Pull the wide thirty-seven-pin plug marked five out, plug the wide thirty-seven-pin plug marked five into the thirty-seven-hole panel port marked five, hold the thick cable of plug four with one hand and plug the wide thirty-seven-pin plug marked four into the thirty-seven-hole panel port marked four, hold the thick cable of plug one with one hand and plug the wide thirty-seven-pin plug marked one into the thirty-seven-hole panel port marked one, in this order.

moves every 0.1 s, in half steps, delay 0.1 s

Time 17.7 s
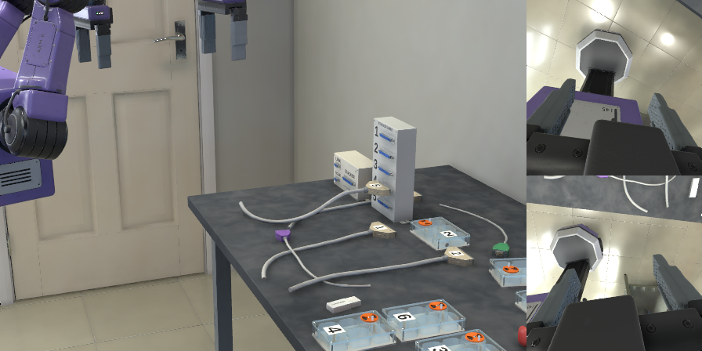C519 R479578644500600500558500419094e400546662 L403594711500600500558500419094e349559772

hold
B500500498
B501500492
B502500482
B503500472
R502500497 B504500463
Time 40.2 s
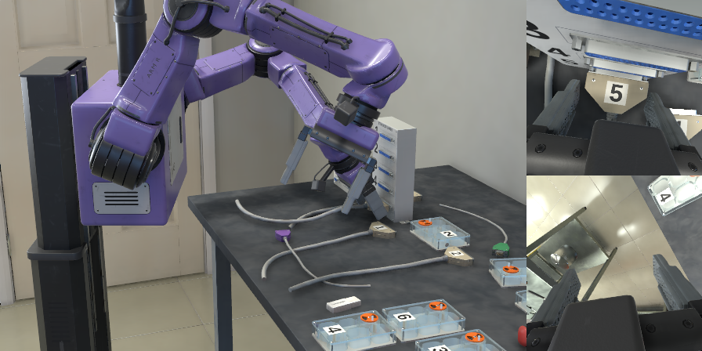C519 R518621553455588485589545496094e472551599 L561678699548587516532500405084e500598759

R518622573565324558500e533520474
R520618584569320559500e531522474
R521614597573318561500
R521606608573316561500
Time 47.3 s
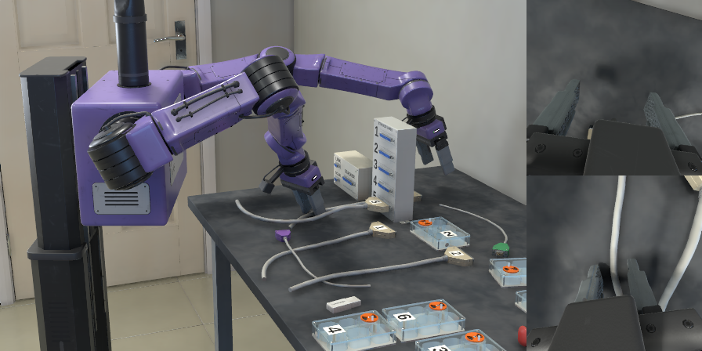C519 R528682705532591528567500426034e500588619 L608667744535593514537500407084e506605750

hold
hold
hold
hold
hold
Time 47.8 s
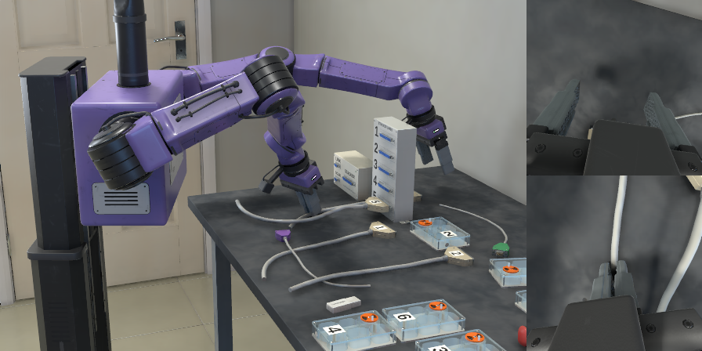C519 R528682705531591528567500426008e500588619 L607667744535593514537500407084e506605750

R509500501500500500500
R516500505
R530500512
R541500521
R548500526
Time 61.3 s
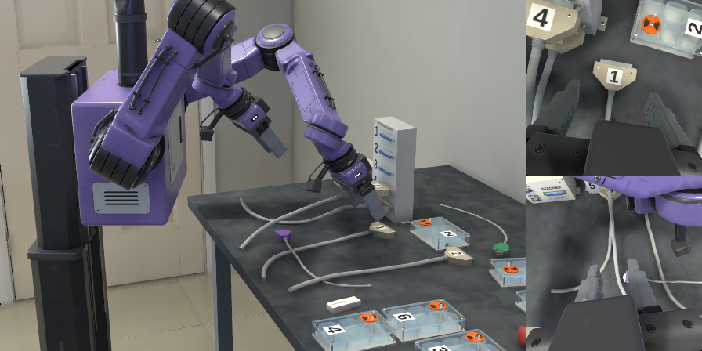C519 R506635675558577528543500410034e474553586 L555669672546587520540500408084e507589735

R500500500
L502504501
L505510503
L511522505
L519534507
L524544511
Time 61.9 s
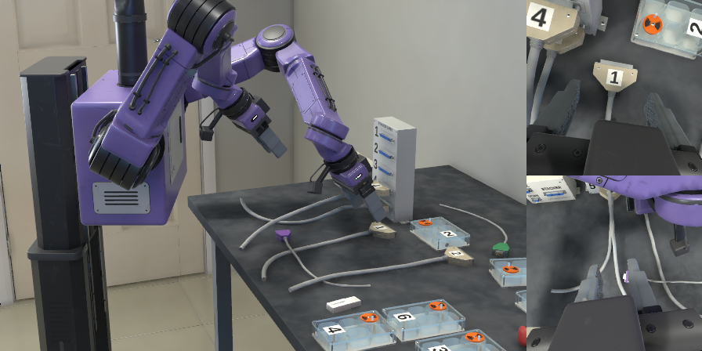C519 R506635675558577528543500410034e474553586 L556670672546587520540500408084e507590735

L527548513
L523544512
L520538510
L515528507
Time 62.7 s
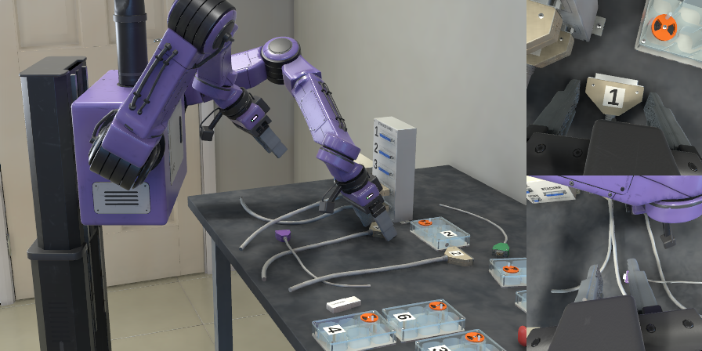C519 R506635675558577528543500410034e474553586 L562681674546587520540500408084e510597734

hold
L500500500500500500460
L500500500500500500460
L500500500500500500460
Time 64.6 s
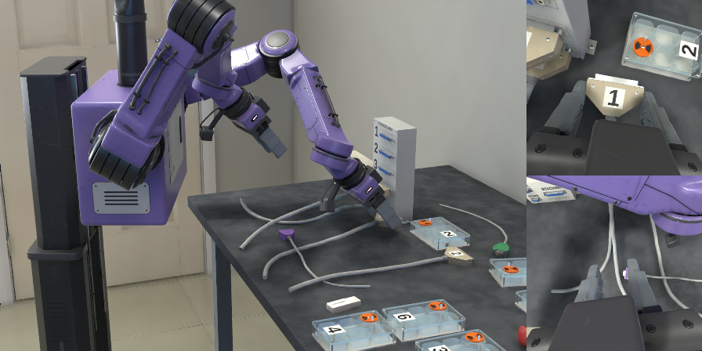C519 R506635675558577528543500410034e474553586 L566673673560576525538500408069e509592729

L562418499513506468500
L563412505510506473500
L559404512506504483500
L551398513
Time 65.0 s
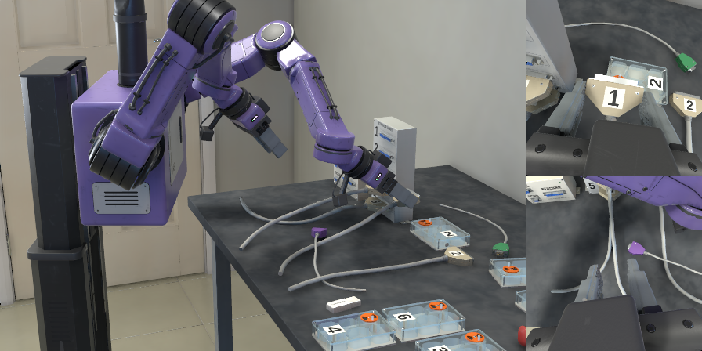C519 R506635675558577528543500410034e474553586 L576660672574561528535500406069e507586725

L536392511501502498500
L522390507498502506500
L506396502494502513500e479468525
L490410496492500521500
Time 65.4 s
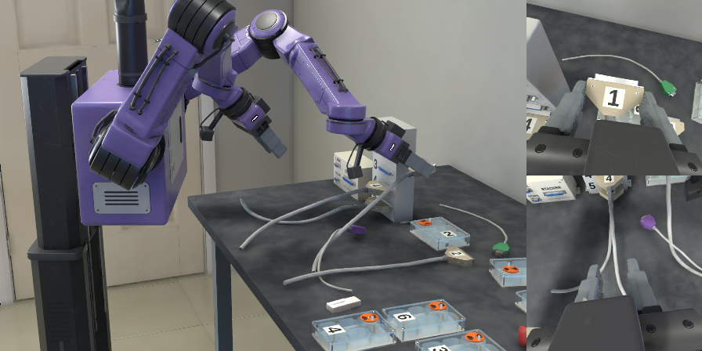C519 R506635675558577528543500410034e474553586 L583643674577558528534500406069e504579727

L472434492490500527500
L454456490488500533500
L433482493486502536500
L421498504486502536500
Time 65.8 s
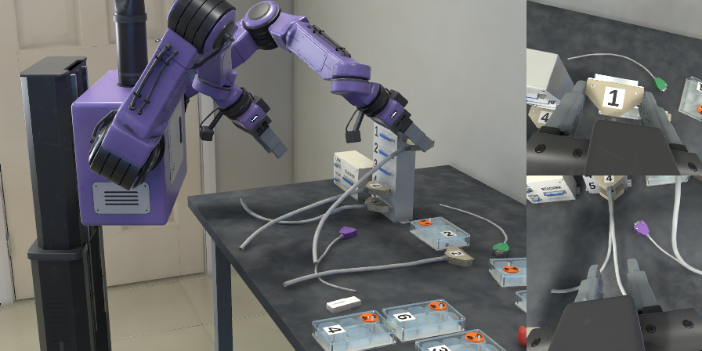C519 R506635675558577528543500410034e474553586 L580630673568569524533500406069e501575730

L416512527488502533500
L419520553490500527500
L433522578494500520500
L446524596495500516500
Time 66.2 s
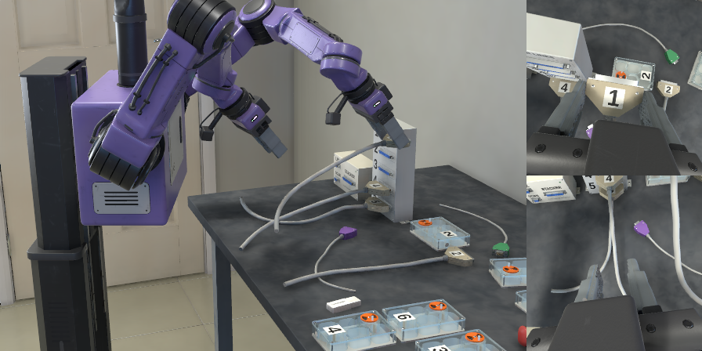C519 R506635675558577528543500410034e474553586 L567630676554582518532500405069e498574739

L463522600
L474520593497498508500
L488516571
L498510551
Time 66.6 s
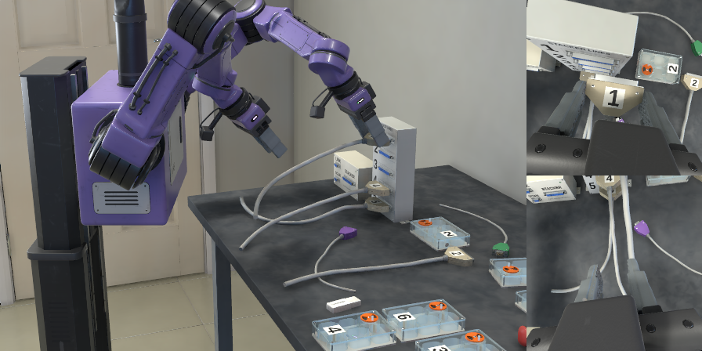C519 R506635675558577528543500410034e474553586 L560634691549586516532500405069e491575755

L505506529
L506504516
L505502508
hold
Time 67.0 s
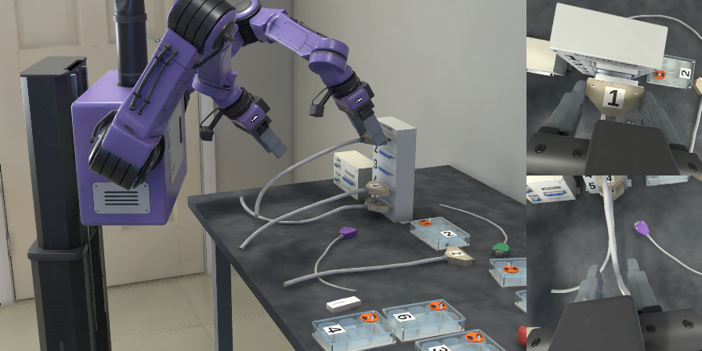C519 R506635675558577528543500410034e474553586 L560635698548586516533500405069e489577759

hold
hold
L498500499499500502500
R502500501
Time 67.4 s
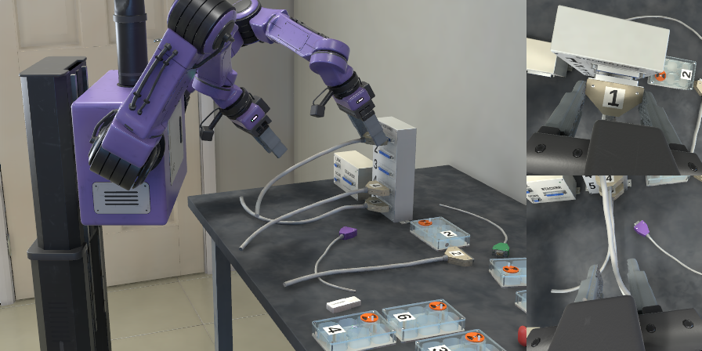C519 R506635675558577528543500410034e474553586 L560635699548586517533500405069e489577760

R505508503500502500500
R512518508501504498500
R522536514
R532550520502506497500
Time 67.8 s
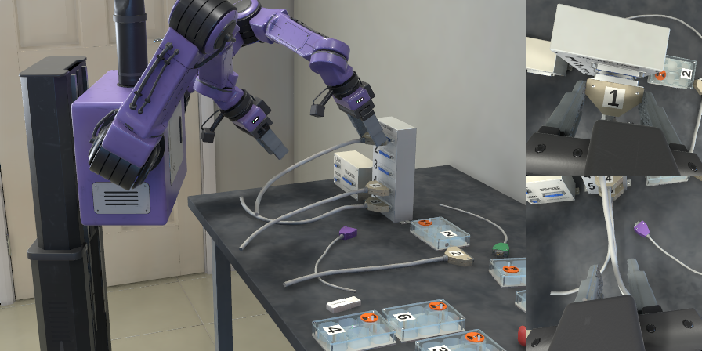C519 R507636676559576527542500409034e474553587 L560635698547587516533500405069e489577760

R535554523
R535552520
R528538516
R520526510
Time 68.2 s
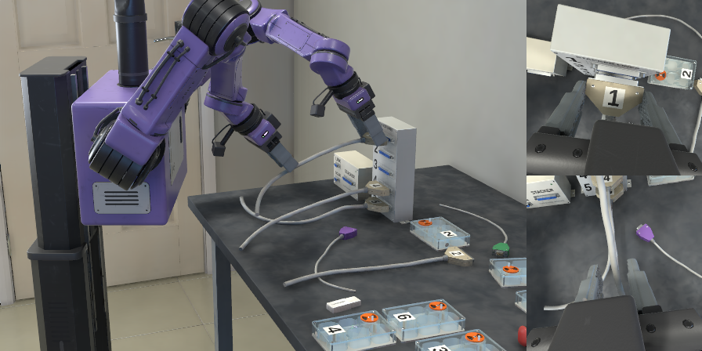C519 R513645679560576526540500408034e479555595 L560636699547587516533500405069e489577760

R511514505
hold
hold
R498500499500500500466
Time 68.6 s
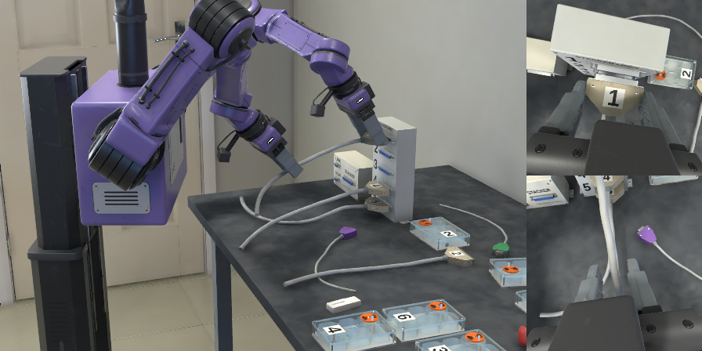C519 R515648680560575526540500408034e481557597 L560635698547587516533500405069e489577760

hold
hold
R500498500
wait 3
R502500501 L502498501
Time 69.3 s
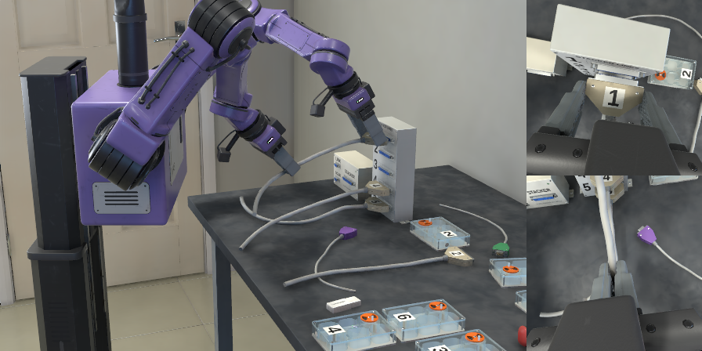C519 R515647680560575526540500408008e481557597 L560635698547587516533500405069e489577760

R503500502
R505500503500502500500 L505500503500502500500
R505500503 L506500502
R505500503 L508500503
R505500503 L508500503
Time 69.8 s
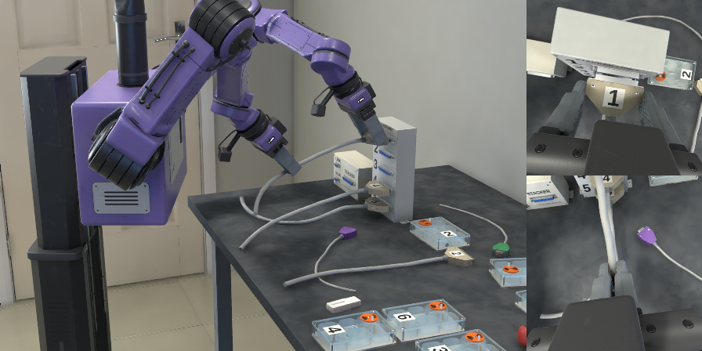C519 R515647680560575526539500408008e481557598 L561635699548587516532500405069e489577760

L508500503
R504500500
hold
hold
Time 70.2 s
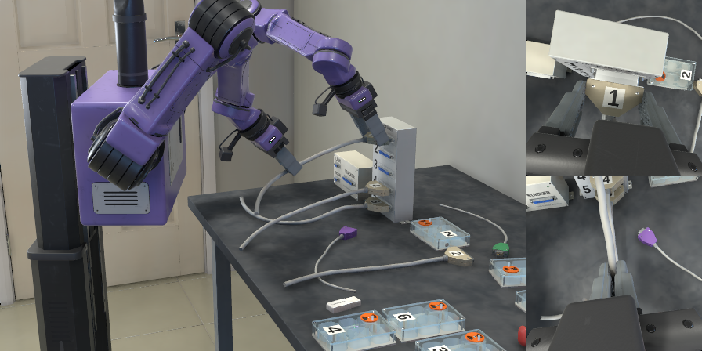C519 R516647681560575526539500408008e482557598 L561635699547587516532500405069e489577760

hold
R502500501
hold
R503500502
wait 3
R505500503 L510504504501500498500
R508500503 L516506505502498497500
R510500504 L519508507502496497500
R512502503 L523508508502494497500
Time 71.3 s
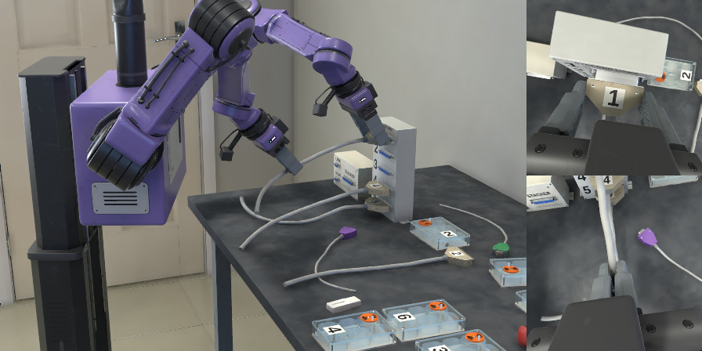C519 R516647681560575526539500408008e482558598 L562635699547586516532500405069e490577759

R514504504 L527510510502500497500
R516504505 L527510513502508497500
L527510513502506497500
R514504504 L529510511502498497500
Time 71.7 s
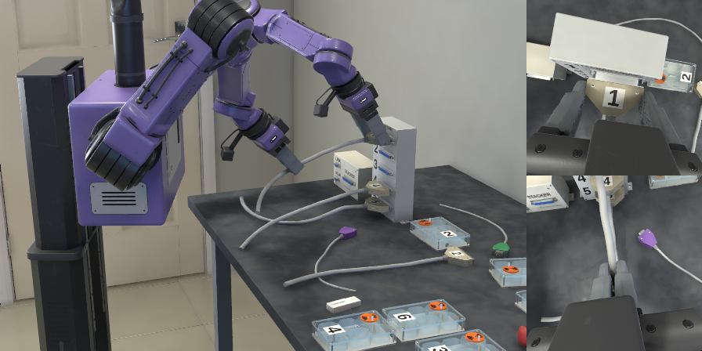C519 R517647681561575526539500408008e482558599 L562635699548586516531500405069e490578759

R514504504500500500500
L525510509502498497500
L524510511
hold
L521508508
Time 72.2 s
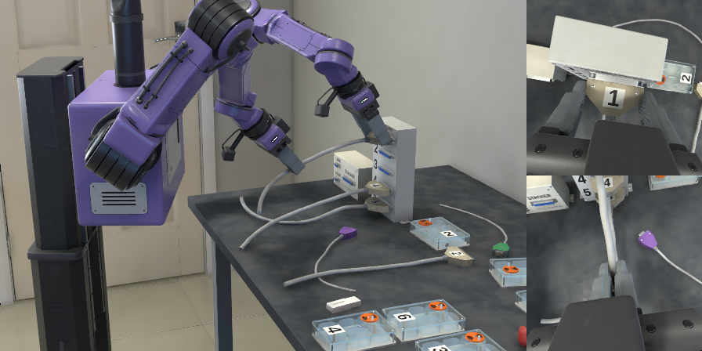C519 R517647681561575526539500408008e482558599 L563635699548586516532500405069e490578759

R508504503 L517506506501500498500
R505504503 L510504504500500500500e501506503
R503502502 L502500501
R502502501 L497498501499500502500
R500500500 L494496498
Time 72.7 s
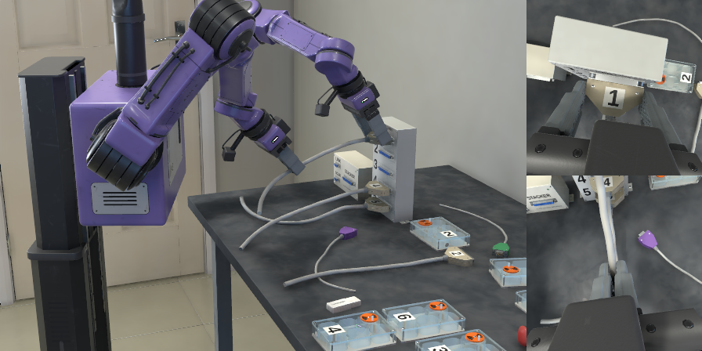C519 R518648681561575526539500408008e482558599 L563635699547587516532500405069e490578759

hold
hold
hold
R500498500500500500526 L495496497500500500515
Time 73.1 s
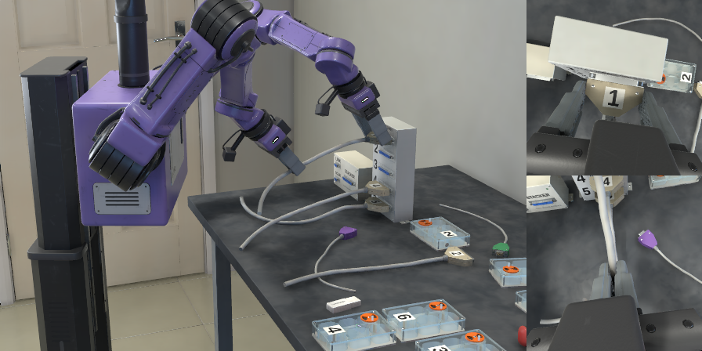C519 R518648681560575526539500408008e482558598 L563635699547587516532500405069e490578760

hold
hold
L498500499
hold
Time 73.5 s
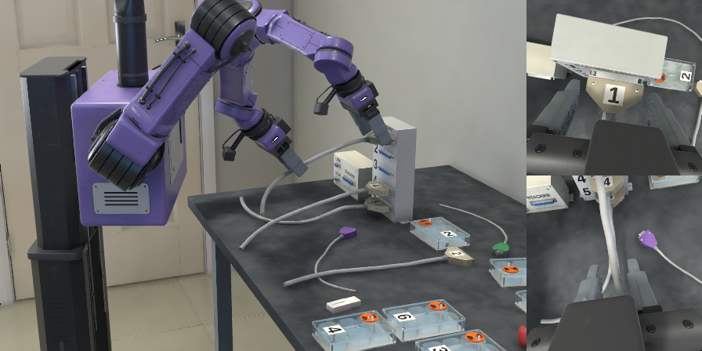C519 R518647681560575526539500408034e482558598 L562635699547587516532500405084e490578759

hold
hold
R498500499
R497500498
hold
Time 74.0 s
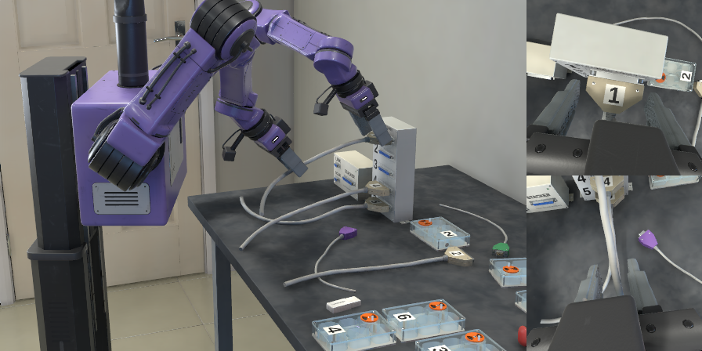C519 R517648681560575526539500408034e482558598 L562635699547587516532500405084e490578760

hold
hold
R495492497 L494492498
R490484494 L488484497
R487472487500498500500 L474470493
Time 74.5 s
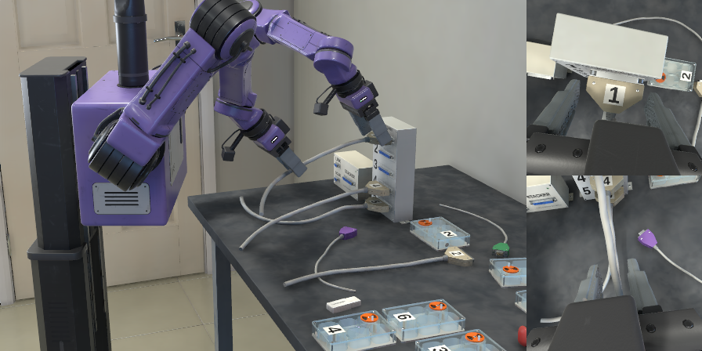C519 R517647681560575526539500408034e482558598 L562635699547587516532500405084e490578760

R485464479500494500500 L463456491
R498464466500488500500 L450446492
R517470451500480500518 L446440496
R543494444500472500500 L444446502
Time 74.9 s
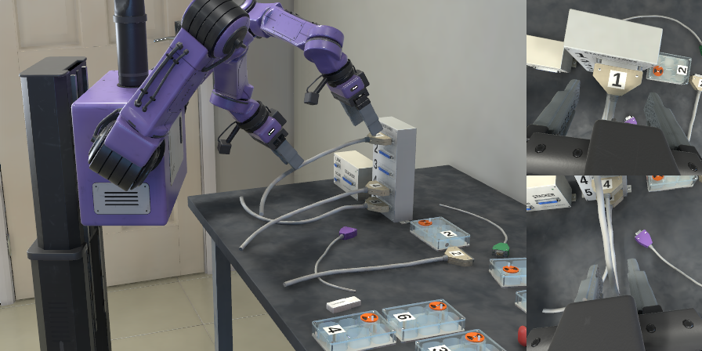C519 R515642677559575528543500410037e479556592 L556628698547587516532500405084e487575760

R559522445499464502500 L451452507
R567556455499460502500 L460464507
R567578469499460502500 L469472508
R566596483499462502500 L474478507
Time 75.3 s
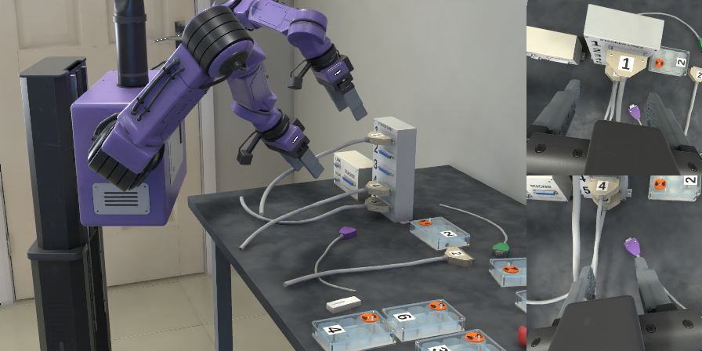C519 R525645668552576539560500420052e481561577 L547620699547587516532500405084e481572763

R563606490499462502500 L477482507
R556602493499466502500 L481484504
R549592493500470500500 L485486505
R537570495500478500500 L489490502
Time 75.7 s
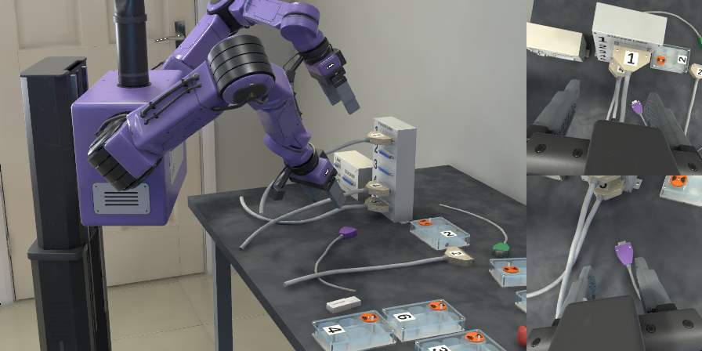C519 R535662666542577549576500435052e490572573 L544617700547587516532500405084e478570765

R525548497500484500500 L492492502
R514524500 L494496501
hold
R503502499
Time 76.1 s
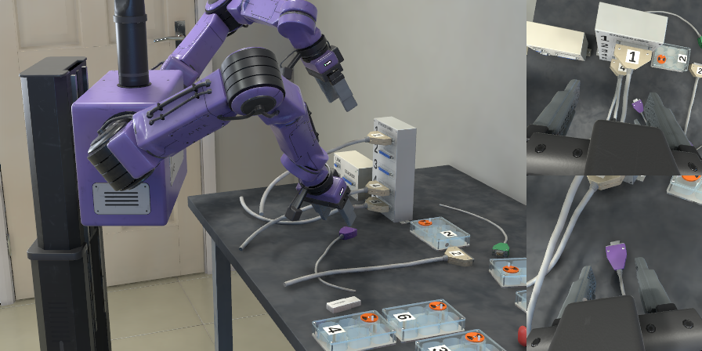C519 R539670666537577552581500442052e494577575 L543616700547587516532500405084e477570765

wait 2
R504508505
R507518512
R516532520
R522542526
